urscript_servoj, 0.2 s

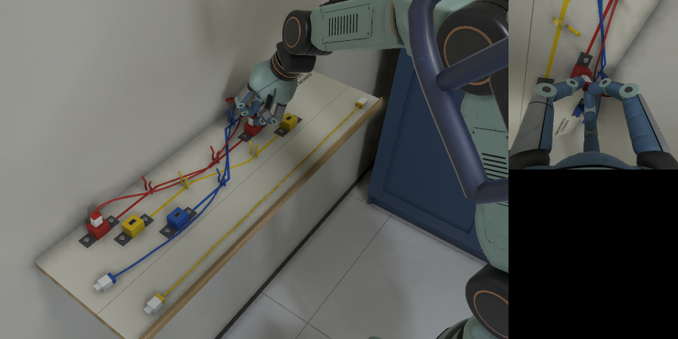R joints 21 7 102 24 33 -29, 537 -155 54, 49 -2 -87, 87 -12 49, 9, tips 0 -24 147, 7 -4 137, -6 -3 137. Torso joints 112. Base. Camera 65 558 728, 39 -60 -70, -84 -55 0
servoj([0.3639, 0.1304, 1.7800, 0.4140, 0.5780, -0.5121])
rq_move(239)
set_thumb([0.000, -0.024, 0.147])
set_index([0.007, -0.004, 0.137])
set_middle([-0.006, -0.003, 0.137])
set_torso([0.112])
set_base([0.000, 0.000, 0.0000])

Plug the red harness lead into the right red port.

servoj([0.3632, 0.1369, 1.7775, 0.4154, 0.5822, -0.5110])
rq_move(225)
set_thumb([0.000, -0.023, 0.148])
set_index([-0.010, -0.008, 0.126])
set_middle([0.011, -0.008, 0.125])
set_base([0.000, 0.000, 0.0001])
